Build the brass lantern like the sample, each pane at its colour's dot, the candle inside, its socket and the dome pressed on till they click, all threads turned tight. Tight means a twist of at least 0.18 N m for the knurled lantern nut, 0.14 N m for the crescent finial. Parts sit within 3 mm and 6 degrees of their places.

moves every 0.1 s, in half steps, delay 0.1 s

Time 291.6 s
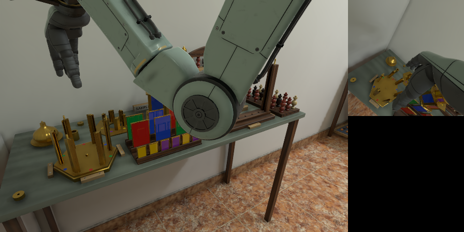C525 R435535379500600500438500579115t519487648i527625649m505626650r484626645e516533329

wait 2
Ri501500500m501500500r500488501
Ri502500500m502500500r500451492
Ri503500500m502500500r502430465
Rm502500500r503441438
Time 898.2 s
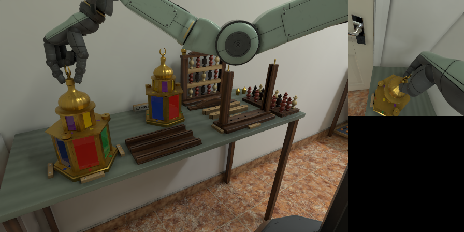C525 R431538387499598481400500505013t521533649i521576650m508554584r487550575e540516388

Rt485508500i514492500
Rt492509499i509492499
Rt501510499i501491499
Rt507511499i495489498
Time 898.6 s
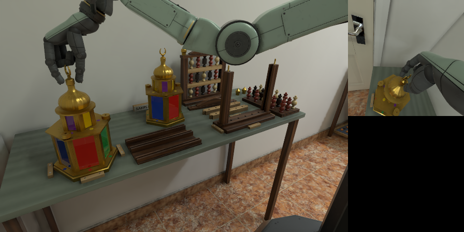C525 R431538387499598481400500505003t504539649i537569650m508554584r487550575e540516388

Rt509511499i493489497
Rt509506500i495493498
Rt510506499
Rt511506499i495494497
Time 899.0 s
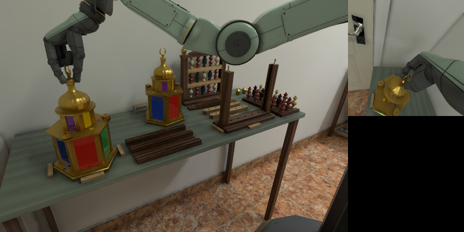C525 R431538387499598481400500505000t506543648i533566650m508554584r487550575e540516388

Rt512506498
Rt512507497i494493496
Rt512508497i494492496
Rt512510497i494491496
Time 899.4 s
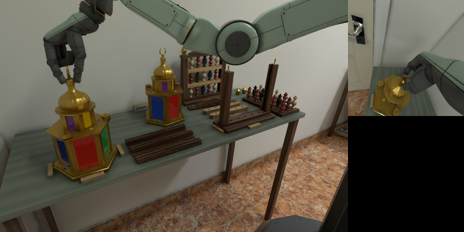C525 R431538387499598481400500505003t511539649i529569651m508554584r487550575e540516388

Rt511511497i496491497
Rt510512497
Rt505499499i499502500
Rt503496499i499505500
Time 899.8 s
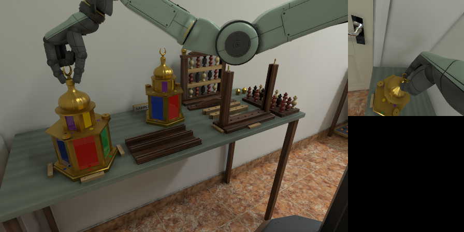C525 R431538387499598481400500505007t519537649i522571650m508554584r487550575e540516388

Rt500496500i499505500
Rt494498500i504503500
Rt487502500i511498500
R500500500t484507500i514494500
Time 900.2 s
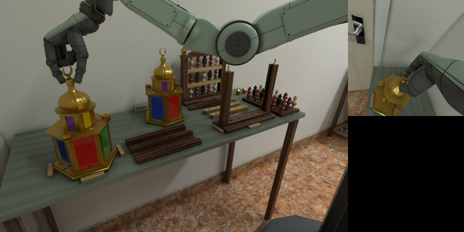C525 R431538387499598481400500505013t519533649i522576650m508554584r487550575e540516388

Rt488509500i511492500
Rt497509500i504492499
Rt505510499i497490498
Rt509511499i494488497
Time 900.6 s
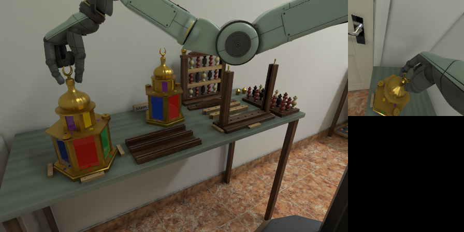C525 R431538387499598481400500505001t504541649i537568650m508554584r487550575e540516388

Rt510507500i495492498
Rt510506499
Rt510506499i495493497
Rt511506498i494493496
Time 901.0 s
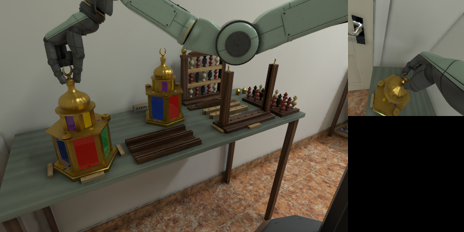C525 R431538387499598481400500505000t507543649i534566651m508554584r487550575e540516388

Rt512507498i494493496
Rt513508497i494493496
Rt513509497i495492497
Rt512511497i495491497
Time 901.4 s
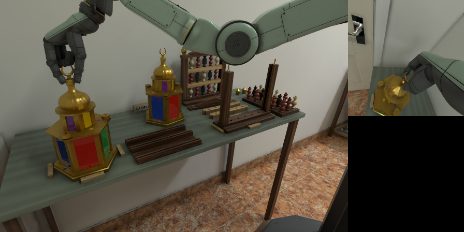C525 R431538387499598481400500504004t511539649i528570650m508554584r487550575e540516388

Rt510512496
Rt505500499i498501500
Rt503497499i499504500
Rt502496500i500505500
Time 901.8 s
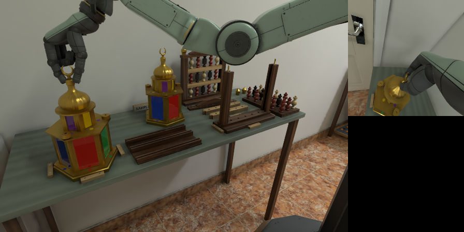C525 R431538387499598481400500505007t520536649i521572650m508554584r487550575e540516388

Rt497497500i502503500
Rt490500500i509500500
Rt485505500i514495500
Rt485508500i513492500
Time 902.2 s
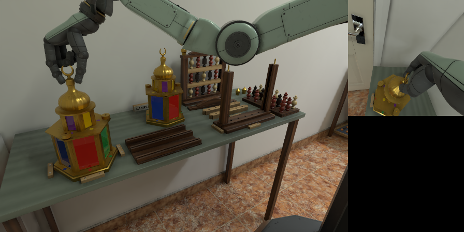C525 R431538387499598481400500505013t517533648i524576651m508554584r487550575e540516388

Rt493509500i507492499
Rt502510499i499491498
Rt508511499i494489497
Rt509510499i494489497
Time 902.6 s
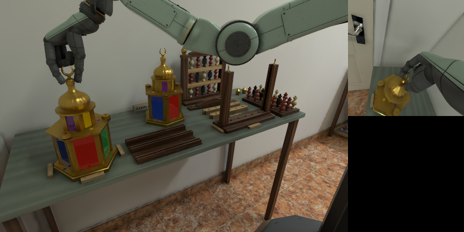C525 R431538387499598481400500505000t505543648i536566650m508554584r487550575e540516388

Rt509506500i495493498
Rt510505499i495494497
Rt511505499i495494497
Rt512506498i494494497
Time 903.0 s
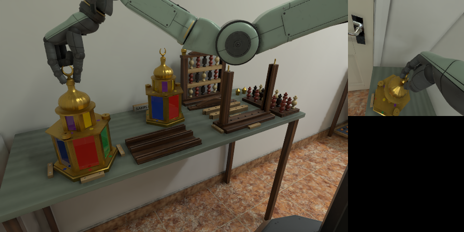C525 R431538387499598481400500505000t507543649i533566650m508554584r487550575e540516388

Rt512507497i494493496
Rt513508497i494492496
Rt512510497i495491497
Rt511511497
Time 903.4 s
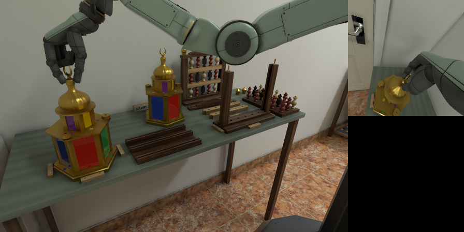C525 R431538387499598481400500504005t513538648i526570650m508554584r487550575e540516388

hold
Rt503498499i499503500
Rt502495500i499505500
Rt499496500i500505500
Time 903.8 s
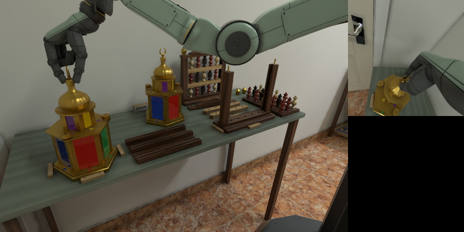C525 R431538387499598481400500505008t520536649i521572650m508554584r487550575e540516388

Rt493498500i506502500
Rt486503500i512497500
Rt484507500i514493500
Rt490509500i510492500
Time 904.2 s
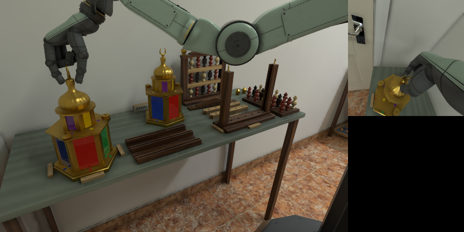C525 R431538387499598481400500505012t514533649i528576651m508554584r487550575e540516388

Rt498510500i502492499
Rt507511499i496490497
Rt509511498i493489496
Rt510506499i495493498
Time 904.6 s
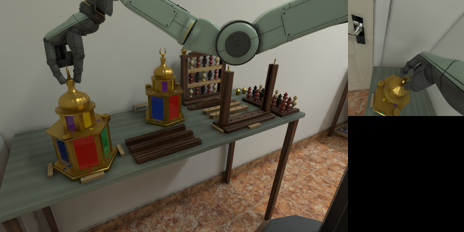C525 R431538387499598481400500505000t505543649i535566650m508554584r487550575e540516388

hold
Rt511506499i496493497
Rt512506498i495493496
Rt512507497i494493496
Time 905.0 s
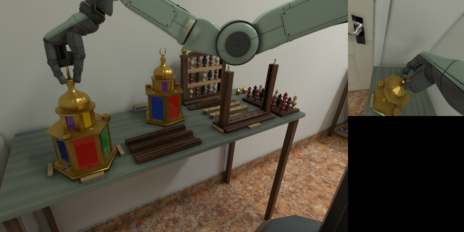C525 R431538387499598481400500505000t507542649i532567650m508554584r487550575e540516388

Rt513508497i494493497
Rt512510497i494492497
Rt512511497
Ri498490497
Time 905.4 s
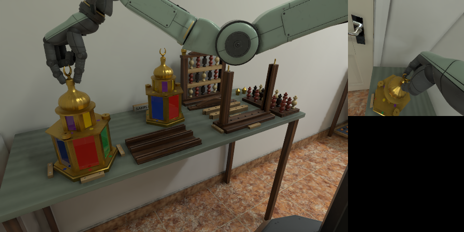C525 R431538387499598481400500504006t515537648i525570650m508554584r487550575e540516388

Rt504499499i498502500
Rt503496499i499505500
Rt501496500i499505500
Rt496497500i504503500
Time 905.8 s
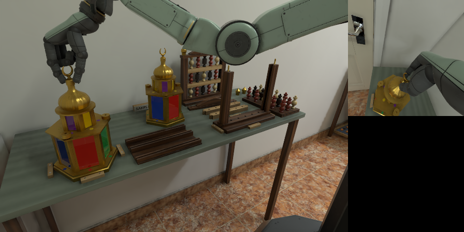C525 R431538387499598481400500505010t521535648i521574650m508554584r487550575e540516388

Rt489501500i510499500
Rt484506500i514494500
Rt486508500i512492500
Rt494509500i505492499
